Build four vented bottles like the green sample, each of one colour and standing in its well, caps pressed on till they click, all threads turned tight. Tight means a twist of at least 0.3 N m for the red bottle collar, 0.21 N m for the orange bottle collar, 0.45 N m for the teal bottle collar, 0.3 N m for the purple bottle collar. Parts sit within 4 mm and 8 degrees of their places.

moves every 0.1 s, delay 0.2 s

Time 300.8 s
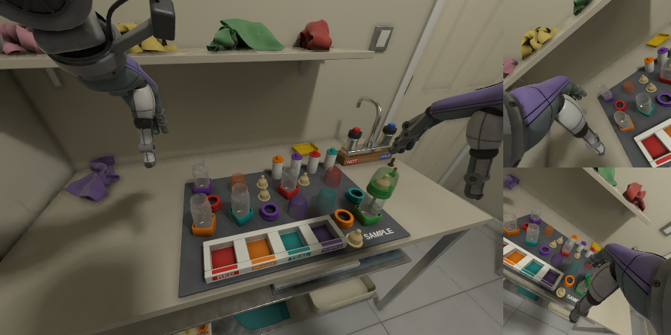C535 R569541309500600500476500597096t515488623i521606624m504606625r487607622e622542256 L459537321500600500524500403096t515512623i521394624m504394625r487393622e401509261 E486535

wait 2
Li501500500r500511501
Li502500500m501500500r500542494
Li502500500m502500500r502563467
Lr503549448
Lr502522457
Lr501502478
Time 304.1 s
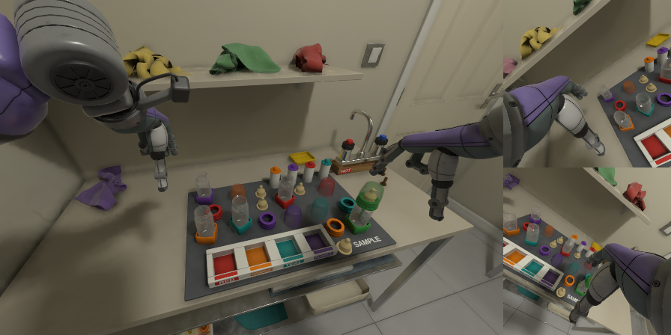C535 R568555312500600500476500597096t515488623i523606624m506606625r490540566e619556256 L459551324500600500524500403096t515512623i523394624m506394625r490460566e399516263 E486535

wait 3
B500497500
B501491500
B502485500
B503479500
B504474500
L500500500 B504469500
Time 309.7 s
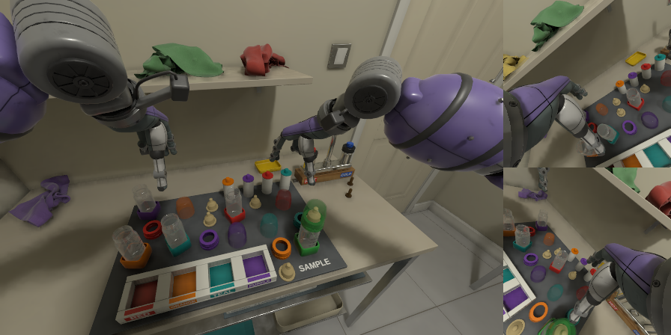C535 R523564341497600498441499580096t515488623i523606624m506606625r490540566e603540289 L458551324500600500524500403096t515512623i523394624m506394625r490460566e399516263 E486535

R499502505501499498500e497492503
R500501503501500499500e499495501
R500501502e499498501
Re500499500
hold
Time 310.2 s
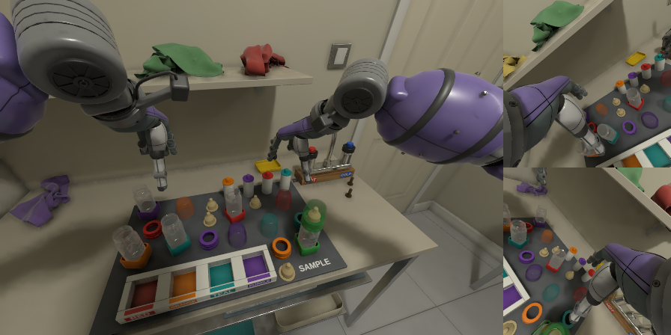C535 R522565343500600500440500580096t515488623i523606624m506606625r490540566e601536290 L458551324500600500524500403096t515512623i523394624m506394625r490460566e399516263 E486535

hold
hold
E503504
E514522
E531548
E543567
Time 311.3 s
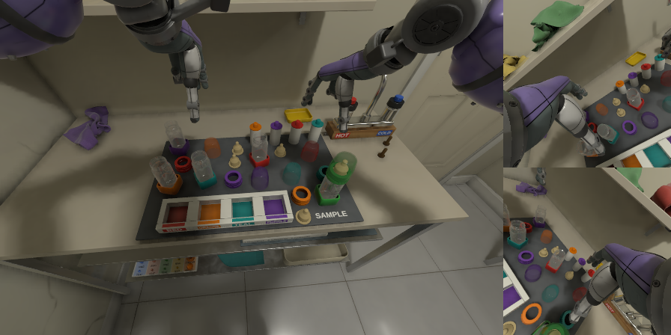C552 R543559341500600500455500589096t515488623i523606624m506606625r490540566e611531274 L477545333500600500506500400096t515512623i523394624m506394625r490460566e407510284 E497552

hold
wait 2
R504502508t500504501i500493501m500496500 L497508501500501500500t500496501i500507501m500504500
R509506519t500509501i500488501m500491500 L494519503500503500500t500491501i500513501m500509500
R515516535t500511501i500486501m500488500 L490536507500505500500t500489501i501514501m500512500
R519526547t500513500i501488500m500488500 L486549509500506500500t500487500i501511500m500512500
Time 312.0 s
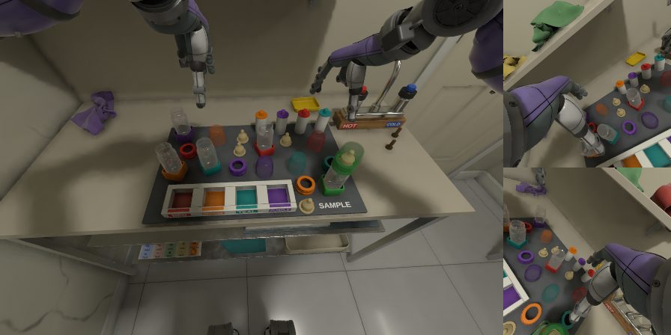C553 R545559343500600500456500590096t515490624i523601625m506604625r490540566e611531274 L477547334500600500504500400096t515510624i523399625m506396625r490460566e406511285 E497553

R523533553t500512500i501489500m500488500 L484558510500507500500t500488500i500504500m500512500e483531491
R524535556t500512500i500489500m500488500e480511521 L484559509500508500500t500495500i500504500m500505500e484529489
R524537555501500499500t500513500i500489500m500488500 L486552507500507500500t500496500m500504500e487525490
R523536553t500512500i500488500m500488500 L489542506501506500500t500493500i500503500r500499499e491520492
R520536545t500510500i500487500m500488500 L493531504t500498500i500501500r500499500
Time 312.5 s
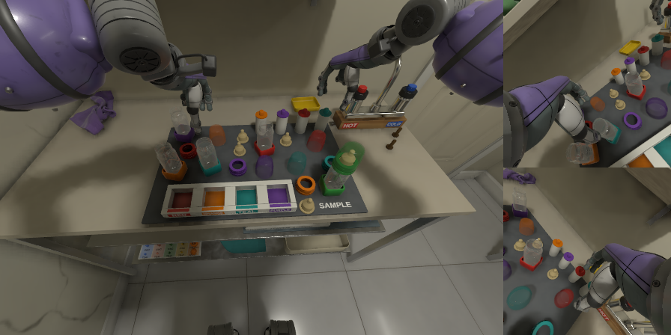C553 R556574367499600499456501590057t515510624i524581626m506584625r490540566e602536284 L470573338500600500492499400066t515494624i524413626m506412625r490460566e399526280 E497553

R515530536t500509500i500494500m500488500 L497518502t500494500i500503500m500504500r500500499
R510524523t500509500i500495500m500495500 L500508500500500499500t500502500i500500499m500501500r500500501
R504517510t500503500m500496500 L500503499i500499500
R502509503t500503500
R500503501t500504499i499497499m500496499
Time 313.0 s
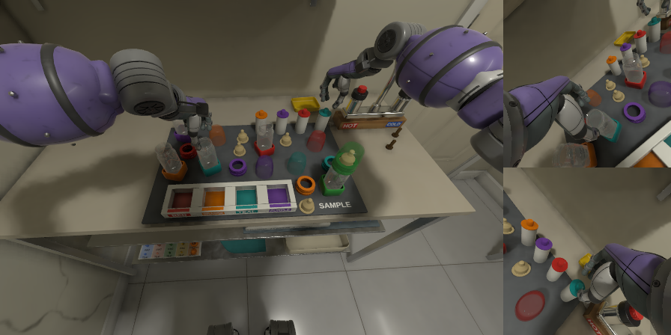C553 R564589385500600499456501590027t515525624i524567626m506568625r490540566e589541292 L467584340500600500488500401058t515489624i524416625m506416625r490460566e397530279 E497553

Rt500502500i500500499m500499500
Ri500501500
L500501500
L500507500
L500515501
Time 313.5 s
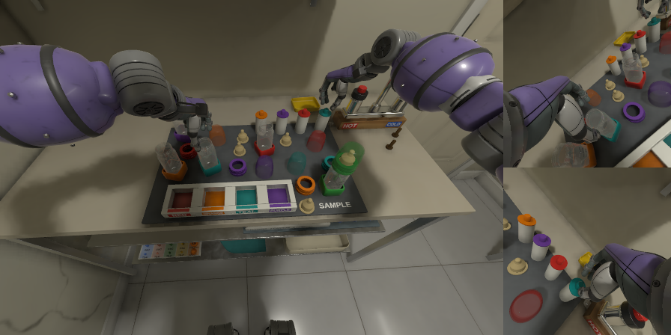C553 R564590386500600500456500590023t515528624i524566625m506566625r490540566e589542292 L467584340500600500488500401062t515491624i524414626m506415625r490460567e397530279 E497553

L500523500
L500526500t500497500i500502500m500503500
L500523500t500491500i500508500m500508500
L500516500t500489500i500511500m501510500
Lt500493500i500503500m500503500r500500499
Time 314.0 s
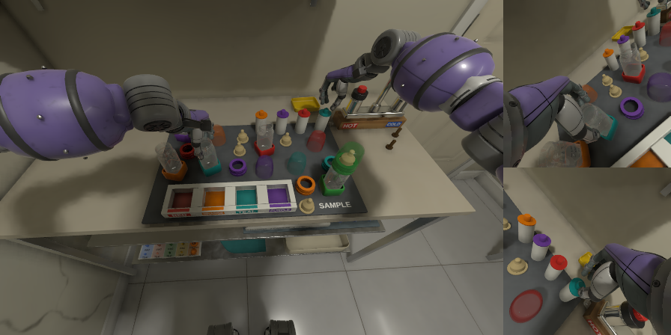C553 R564590386500600500456500590023t515528624i524566625m506566625r490540566e589542292 L467595340500600500488500401055t515488624i524417626m506418625r490460567e398536279 E497553

L500502500t501484497i499506499m500507498r500500497
Lt502473494i499510498m500511497
L500500500t502472493i499513498m500513496r500500497
L500493500500501501500t502471492i499516497m500516496r500500497e500492501
L502483499499503501500t502473493r500500497
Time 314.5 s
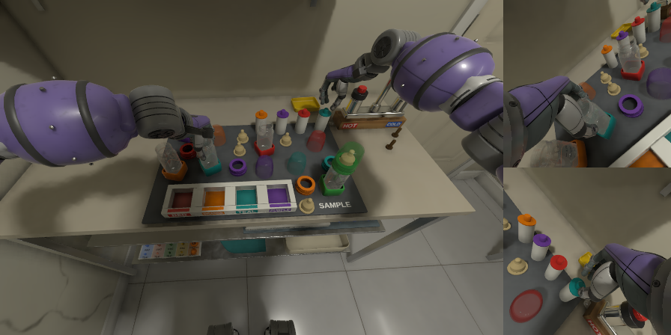C553 R564590386500600500456500590023t515528624i524566625m506566625r490540566e589542292 L467596340500600500488500401043t515481624i524423625m506423625r490460563e398537279 E497553

L512471491498508501500t502475493i498514497m499514496r500500497
L524465480497512502500t502477495i498512498m499512497r500499497
L536467471496516503500t502480496i499510499m500510498
L544475465495518504500t501482497i499509499m500509498r500499497e519482517
L548485461494518503500t501484497i499508499e525486520
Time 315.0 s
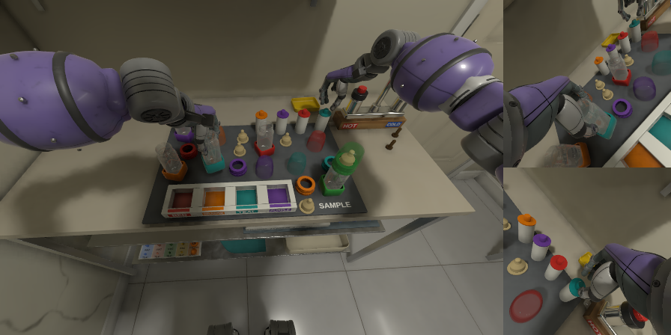C553 R564591386500600500456500590023t515528624i524566625m506566625r490540566e589542293 L476583333497600497472496404043t515481624i524423625m506424625r490459559e400529282 E497553

L547494462494517503500t501486497i499507499m500508498r500499498e529492521
L538506469495515502500t501487497m500507498e526501517
L528514477496512501500t501487498r500499499e519506512
L516517486497508500500t501484497i499508499m500508498
L506514494498504500500t501480496i499509498m500510497
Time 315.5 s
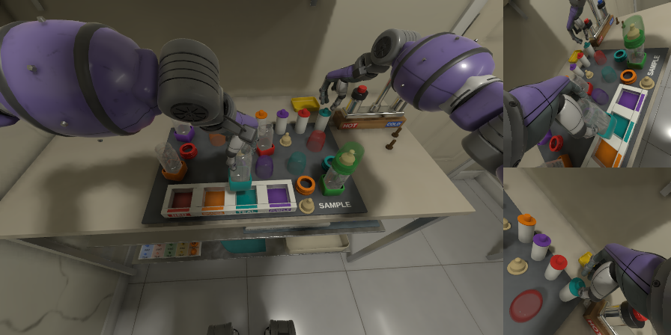C553 R564590386500600500456500590023t515528624i524566625m506566625r490540566e589542292 L496582315490599490447486416044t515482624i524423625m506424625r490457556e412526290 E497553

L501508499
L500504500t501479496i499510499
Li499510499m500510498
hold
hold
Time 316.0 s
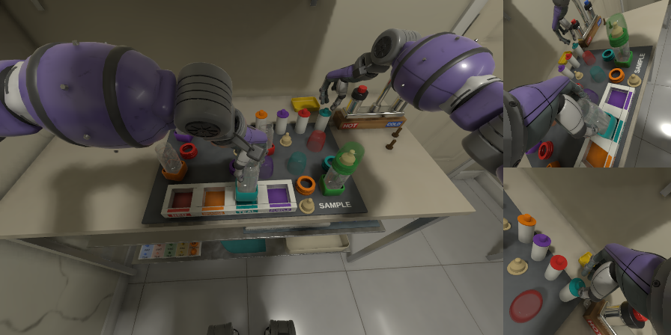C553 R564590386500600500456500590023t515528624i524566625m506566625r490540566e589542292 L498586314489599488444484418043t515482624i524423625m506424625r490457555e414529291 E497553

L499504500t501481496i499510498
L499508500500501500500
L499509500t501483497i499508499m500509498
L500507501
L503504504
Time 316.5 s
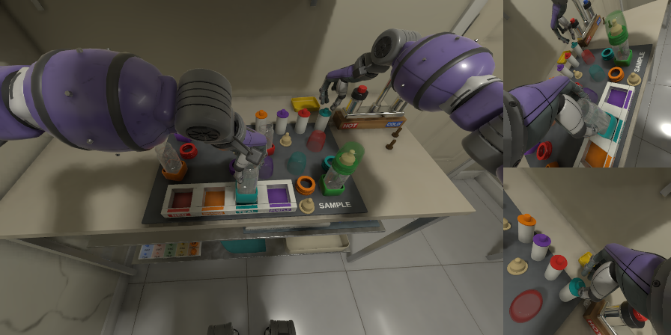C553 R564590386500600500456500590023t515528624i524566625m506566625r490540566e589542292 L498588314489599488444484419043t515482624i524423625m506424625r490457555e413530291 E497553

L505502506t501484497
L503503504502500499500
L499505499504500497500
L495508494506500495500
L492511492507500494500i500506499m500507498
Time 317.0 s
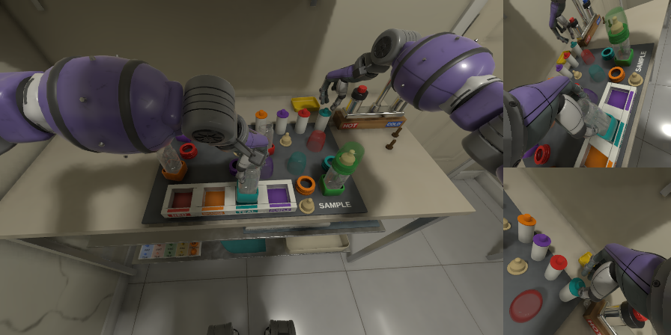C553 R564590386500600500456500590023t515528624i524566625m506566625r490540566e589542292 L499590315491599491443487419043t515483624i523424625m506425625r490457555e414532291 E497553

L493511492507500494500
L494509493505500495500
L497505496503500497500i499507499
hold
hold
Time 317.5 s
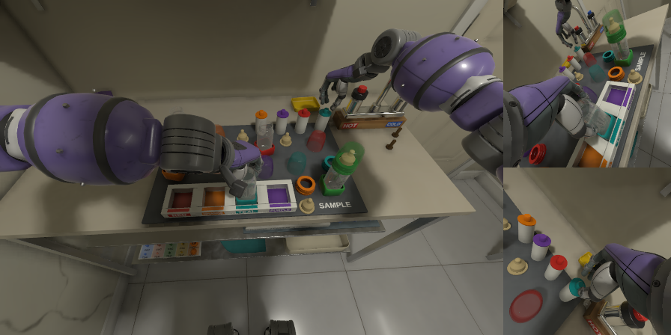C553 R564590386500600500456500590023t515528624i524566625m506566625r490540566e589542292 L496595312500600500443500418043t515482624i524424625m506424625r490457555e406538286 E497553

L500501500500499500500t500487498i499505499m500506498
L500501500500498500500t500496500i500502500m500502500
L500501500500498500500t500501500i500499500m500499500
L500500500
L500491500t500501500i500499500m500499500e499491501
L500479501t500501500i500498500m500498500
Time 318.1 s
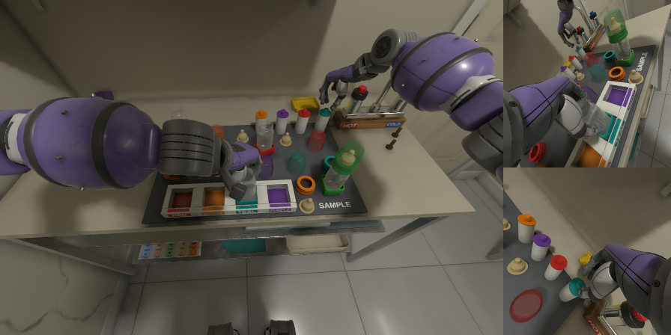C553 R564590386500600500456500590023t515528624i524566625m506566625r490540566e589542292 L496595312500600500445500417046t515484624i524423626m506423625r490457555e407538286 E497553

L501461504500502500500t500505500i500495500m500495500r500500501
L503451510500505500500t500508500i500493500m500492500r500502505
L508457527500514500500t500506500r500503506
L514472544499524500500r500502507
L517486557499531500500r500501505
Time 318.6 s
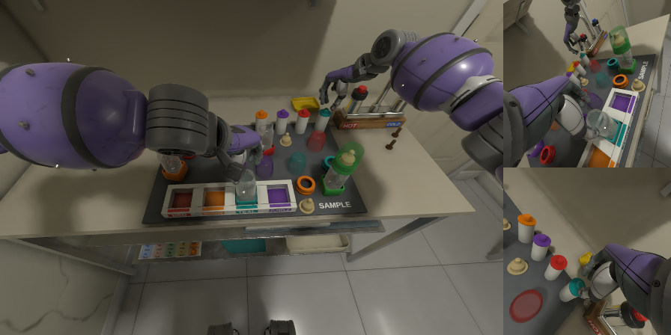C553 R564590386500600500456500590023t515528624i524566625m506566625r490540566e589542293 L497579315500600501441500420059t515490625i524416626m506417626r490459559e407527287 E497553

L518495561500532500500r500500504
L517501558501531500500
L517502554501529499500
L515506549501526500500
L512517541501522500500
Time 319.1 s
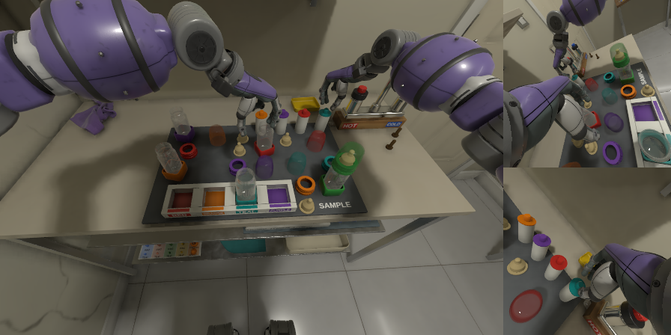C553 R564590386500600500456500590023t515528624i524566625m506566625r490540566e589542292 L505574343499600499408499460062t515492624i524415626m506415625r490460566e423529296 E497553

L509526530501517500500
L504526516501509500500
L501519507
L498509502e501501501
hold
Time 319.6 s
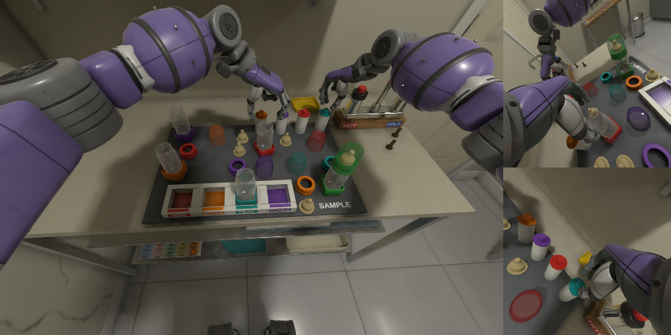C553 R564591386500600500456500590023t515528624i524566625m506566625r490540566e589542292 L510583358500600499401500489062t515492624i524415626m506415625r490460566e442536300 E497553

L499500500
L500501500500500500500
hold
hold
R500506499 L500507500
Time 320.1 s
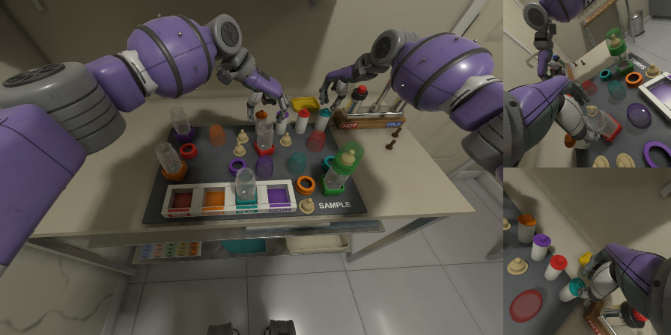C553 R564590386500600500456500590023t515528624i524566625m506566625r490540566e589542292 L510584358500600500401500489062t515492624i524415626m506415625r490460566e442536300 E497553

R499512499 L500515499
R499514499 L500523499
R500511500t500503500i500497500m500497500 L500525500t500497500i500503500m500503500
R500507500t500505500i500495500m500495500 L500523500t500492500i500508500m500508500
R500504500t500505500i500495500m500495500 L500515500t500499500i499500500m500501500
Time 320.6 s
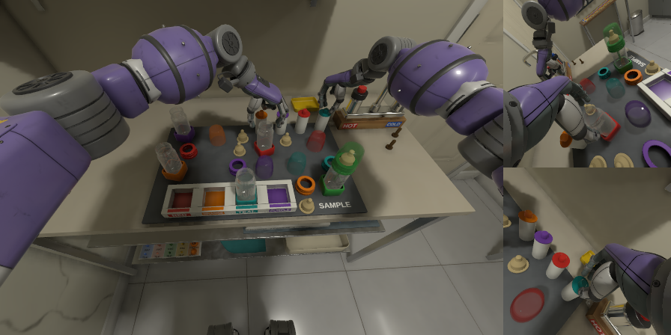C553 R563595385500600500456500590023t515528624i524566625m506566625r490540566e589544292 L510591358500600500401500489062t515492624i524415626m506415625r490460566e443540299 E497553

Rt500505500i500494500m500495500 L500507500t500491499i499504499m500504499r500500499
R500499500t500504500i500495500m500495500 L500503500t500499500i500503500m500503500r500500501
R500492500t500504499i499497499m500498499 Lt500496500i500505500m500505500r500500501
R500481500t501515494i498494497m500494496r500500498 L500498500t500496500i500505500m500505500
R500464500t503525489i498490495m500490494r500500497 L499489500500498500500t500501500
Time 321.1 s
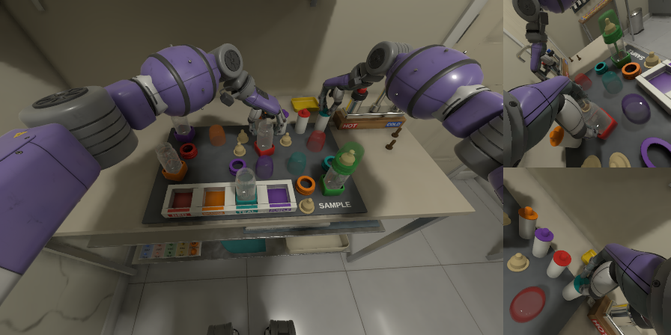C553 R564596386500600500456500590011t515533625i524559626m506559626r490540566e589544292 L510597358500600500401500489048t515485624i523421625m506422625r490460566e443543299 E497553

R499455499t502522491r500500497 L498476499500495501500t500489499i500505500m500505499r500500498
R491456491500498500500t502524490i498487495m499488494r500500497e510479497 L492458494499487501500t501477495i499509498m500509497r500500497e473472500
R483465481500496500500t502525489m499487494r500500497 L484446487498479502500t502468492i499513497m500512496r500500497
R471473467500494500500r500500497 L469451475498475502500t502472493r500500497
R461478458500492500500i497486495r500501497 L458463464497473503500i499514497m500514496r500500497
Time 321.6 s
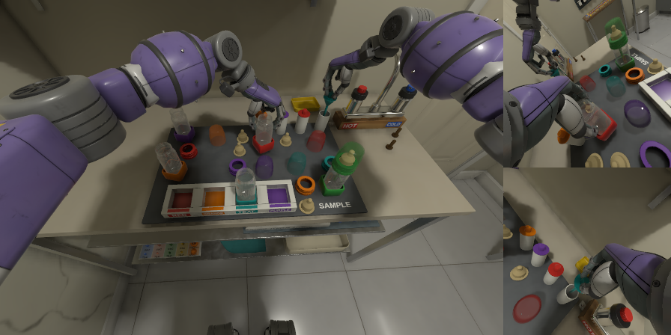C553 R561578383501600500455500589008t516536623i524559625m506559625r490540562e593536291 L508585357499600499403499476043t515483624i524424625m506424625r490460564e433533298 E497553

R456483452499492500500r500501497 L449480457497473503500t502475494i498513498r500500497
R454486451499492500500r500501497 L447493455498473503500t502477495i498512498m500512497r500500497e441480465
R454489450499491501500e509495493 L445505453498472504500t502480496i499510499m500511498r500499497
R454490450499491501500t502523490i498487495r500501499 L445511453497472504500t502481497m500510498r500499497
R453490449499491501500 L446517454498473504500t501483497i499509499m500509498
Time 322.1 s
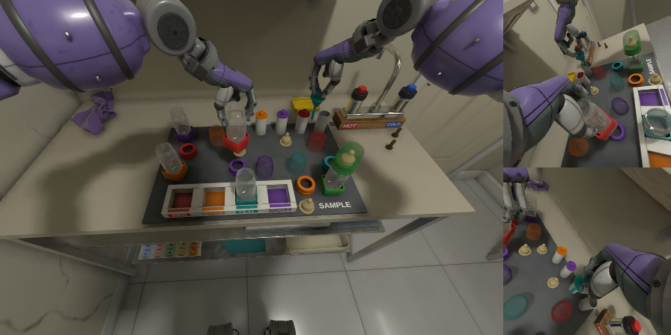C553 R541567361501600501443500582008t516536623i523559625m507559625r490542557e601534284 L485572337495600495425493435043t515482624i524424625m506424625r490460559e402521283 E497553

R453492450499492500500 L448521457498474505500t501484498i499508499m500508498r500499498
R454493450499492500500t502522491m499488494r500501499 L454523463498476505500t501486498i499507499m500507498
R453494450499491500500i498488495 L462522469499479505500t501487498i499506499r500499499
R454495451499491500500 L475519480499486504500m500506498r500499499
R455496452500492500500e480495516 L487515489499492502500
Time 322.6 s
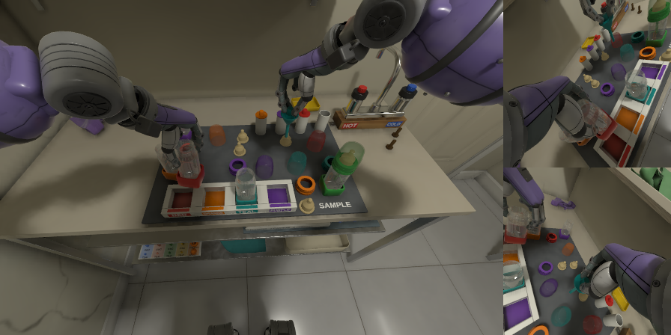C553 R518563335501600500432500573008t516536623i523559625m507559625r490543556e599533287 L459581316491599490462487408044t515483625i524424626m506424625r490458556e385524264 E497553

R461499458499493501500 L495509496t501486498
R468501466499494501500 Lt501484497i499508499m500508498
R478505476499496500500 L500501500t501483497
R488505487500498500500
R496504495
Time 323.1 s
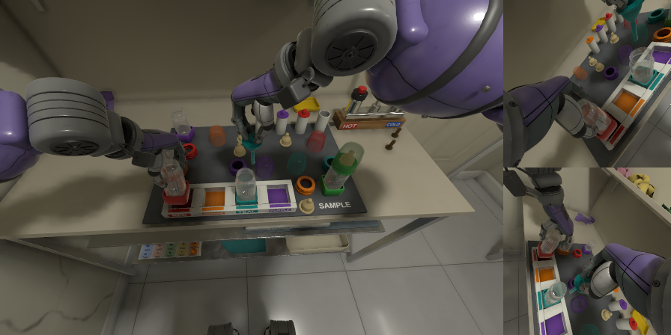C553 R498563314500600500423500564008t516536623i524559625m507559625r490543555e589532294 L454586311490599488472486405044t516483625i524424626m506424625r490457555e383526261 E497553

hold
hold
hold
R501508501 L500505500
R501517502 L500509500
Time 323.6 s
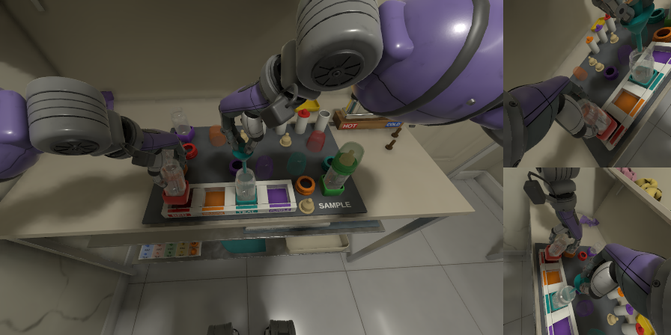C553 R496564312500600500423500563008t516536623i524559625m507559625r490543555e588533294 L454586312490599488472486405044t516483625i524424626m506424625r490457555e384526261 E497553

R501528501 L500510500
R501533501 L501507501
R501534500 L503504503
R500530500e503514496 L505502506
R500523500 L504503504502500499500
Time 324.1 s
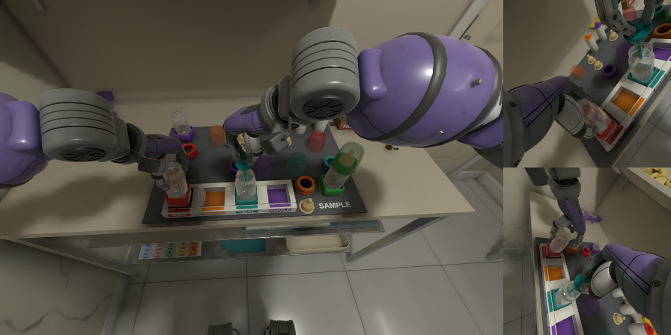C553 R496577312501600500423500563008t516536623i524559625m507559625r490543555e590541292 L454590312490599488472486405044t516483625i524424626m506424625r490457555e384528262 E497553

R500516500500499500500t501517494i498491497m499491496 L500505499503500498500
R500508500t500506498i500497499m500497499 L495508495506500496500
R500504500500498500500t500499500i500501500m500501500 L492510492507499494500
Rt500499500i500501500m500502500 L492510492507500493500
R500500500t500501500m500501500 L493509493506500495500
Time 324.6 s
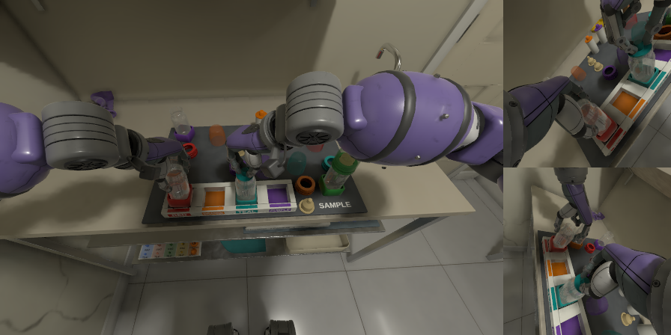C553 R496584312500600500422500562010t516535624i524560625m506560625r490543555e590544291 L454593311495600494472493404044t515483624i524425626m506425625r490457555e382530258 E497553

R500493500500502500500t500500499i500501500 L496506496504500497500
R501484502500504500500t500497500i500504500m500504500
R503477506500510500500t500489500i500511500m500511500r500498504
R506476510500516500500t500484501i500515500m500515500r500497506
R510482517500520500500t500488500i500510500m500510500r500497507
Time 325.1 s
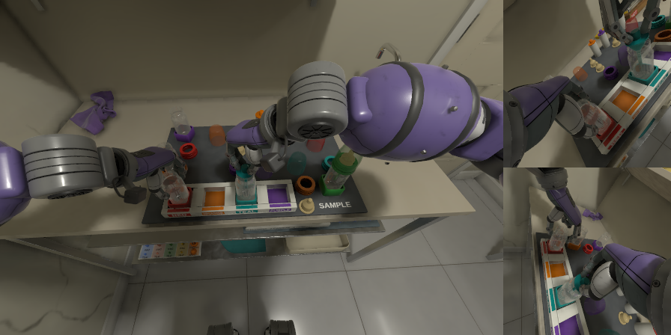C553 R497579313500600500425500567020t515530624i524566625m506566625r490542556e590541292 L452595310500600500472500404044t515483624i524425626m506424625r490457555e379532251 E497553

R514489523500520500500t500494500i500504500r500499506
R516497526500520500500r500500504
R516501527500520500500e500497500
R515506527500520499500r500500501e499498501
R515508526501520499500r500500501
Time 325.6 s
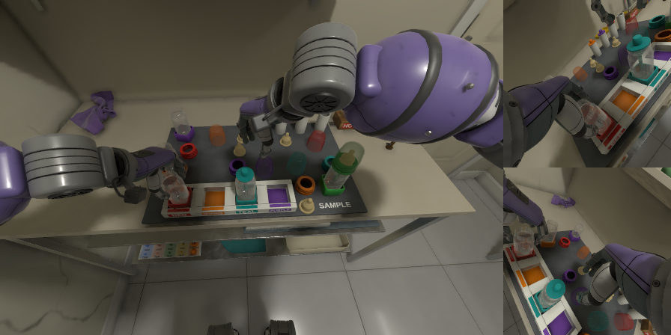C553 R504574324500600500453500588042t515518624i524575625m506575625r490540565e589539293 L452595310500600500472500404044t515483624i524425626m506424625r490457555e379532251 E497553

R516510526501520500500
R516510525501520500500
R515511525500520500500
R514512525500521500500
R515513525500521500500
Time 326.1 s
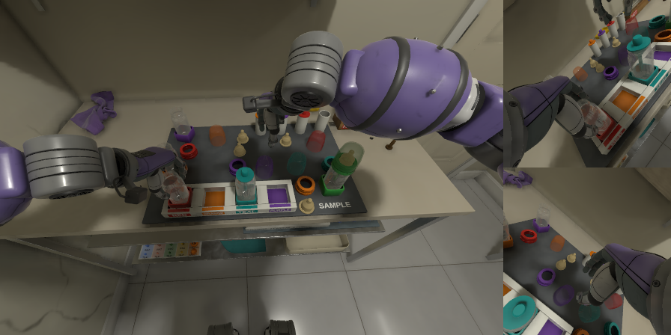C553 R511579337500600500487500599042t515518624i524575625m506575625r490540566e588541294 L452595310500600500472500404044t515483624i524425626m506424625r490457555e379532251 E497553

R514514524501520499500
R515515524501520499500
R514514524500520500500e489503505
R515515524500520500500
R514515523501520500500
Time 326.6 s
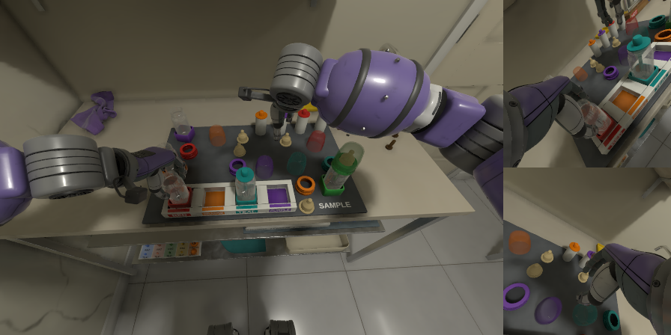C553 R519586350500600500523500597042t515518624i524575625m506575625r490540566e583544296 L452595310500600500472500404044t515483624i524425626m506424625r490457555e379532251 E497553

R514516523501520500500
R513515523501520500500
R513517522500520499500
R513517522500520499500
R512517520500518500500
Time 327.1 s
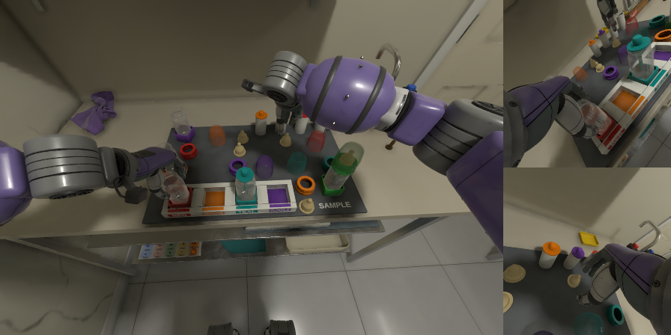C553 R526594362500600500556500583042t515518624i524575625m506575625r490540566e575547298 L452595310500600500472500404044t515483624i524425626m506424625r490457555e379532251 E497553

R510516517501516500500
R506515510501511500500
R503513504501505500500e494502502
R501508501
hold
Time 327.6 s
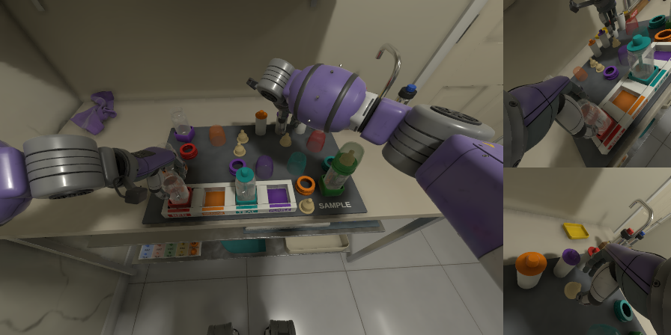C553 R530602369500600500574500567042t515518624i524575625m506575625r490540566e567550300 L452595310500600500472500404044t515483624i524425626m506424625r490457555e379532251 E497553

R500500500500500500500
R500500500
hold
R500501500 Lt501488498i499506499m500505499
R499507500 L500501500500499500500t500496500i500502500m500502500
R499515500 L500501500500498500500t500501500i500499500m500499500
R499522500 Lt500501500i500499500m500499500
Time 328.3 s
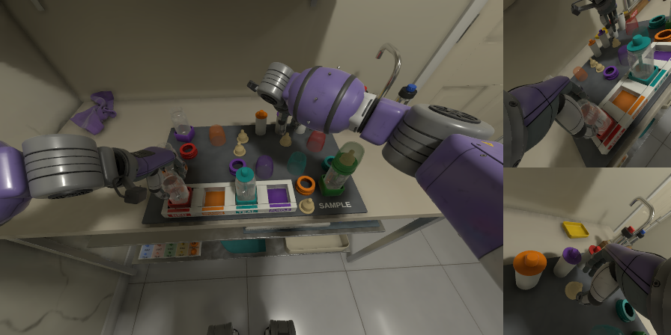C553 R530603369500600500574500567042t515518624i524575625m506575625r490540566e567550300 L452595310500600500472500404044t515483624i524424626m506424625r490457555e379532251 E497553

R500524500t500502500i500498500m500497500 L501499500
R501520500t500508500i500492500m500492500 L501490500i500499500m500499500
R500513500t500503500i500499500m500499500 L500478501t500504500i500496500m500496500e499488499
R500506500t500512498i499495499m500495498r500500498 L498461506500501500500t500509500i500491500m500492500r500502505
R500502500t500502500i500496500m500496500r500501500 L496451515500502500500t500507500i500493500r500501505
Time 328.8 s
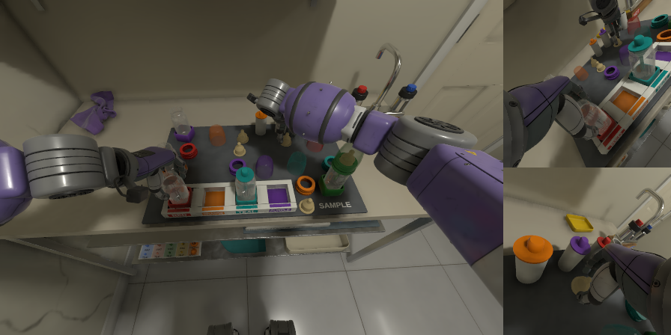C553 R530613369500600500574500567033t515522624i524571625m506570625r490540566e565555299 L452593310500600500473500404048t515485625i524422626m506422626r490457555e379530251 E497553

Rt500502501m500496501r500500501 L493454534500503500500t500503500r500501505
R500499500t500499500i500501500m500501500r500500501 L490463552500504500500r500501506
R499491500500498500500t501513497i499497499m500497498r500500498 L488478564499504500500e514489529
R498479499500494500500t502523492i499491497m500491496r500500497 L487489568500504500500r500501504e518492533
R494462490500483500500t502525491i499487496m499488495r500500497 L487497570501505500500e521495535
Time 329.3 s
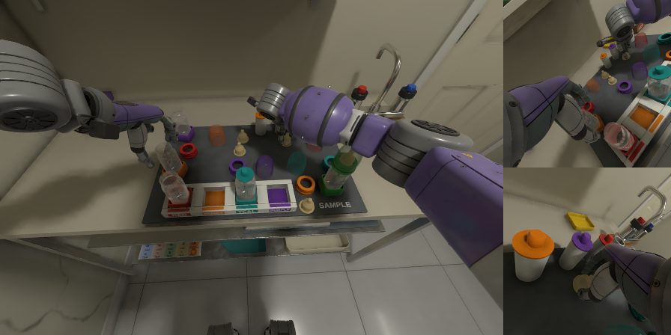C553 R530614369500600500574500567027t515526624i524569625m506569625r490540566e565555299 L449572326500600500469500405062t515492625i524415626m506415626r490459563e382523258 E497553

R488451479499472500500t502522492r500500497 L487504568501505500500r500500501
R481449467499465500500t502522492i498486496m499486495r500500497e538477493 L486511568501504501500
R475452458499463500500t503522492m500487496r500500497e535477492 L487518567501504501500
R471459451499462500500t503523492i498487497r500501497e528481492 L489524556501504500500
R469464448499462500500t502522493i499489497m500490497r500501497e523484492 L491528542501503500500
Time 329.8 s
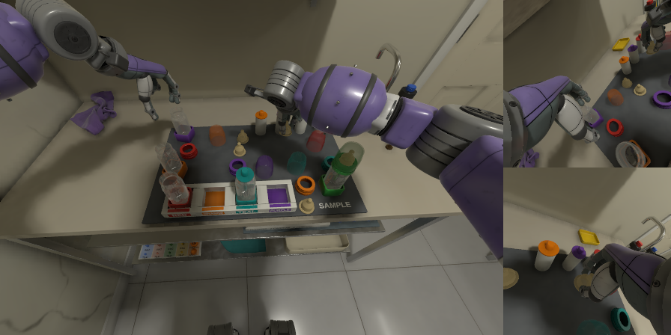C553 R524593359500600501541499591019t515531623i524566624m506565623r490540561e580545297 L442573361500600499461500408062t515492625i524415626m506415626r490460566e396524277 E497553

R468469446499462500500t502518494i499491497m500492497r500501497 L494525523
R466471443499461500500t501513496i499493498m500494498r500501498 L497521510
R466477442499462500500t501509498i499496499m500496499 L499513501
R466483443499463500500t501506498i499497499m500497499r500501499e501492501
R469493449499467500500t501505499i500497500r500501499e498496502
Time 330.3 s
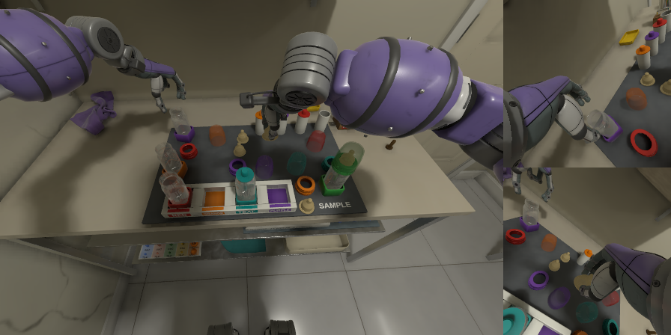C553 R508576333501600501476499597018t515532623i523565624m507565624r490542557e588539294 L439584376500600500458500409062t515492625i524415626m506415626r490460566e404530285 E497553

R475502459499473500500t501504499i500498500m499498499e496501502
R484509474498482501500
R493513488498490501500
R498509496499495500500t500506499i500496499m500496500
Rt500507499
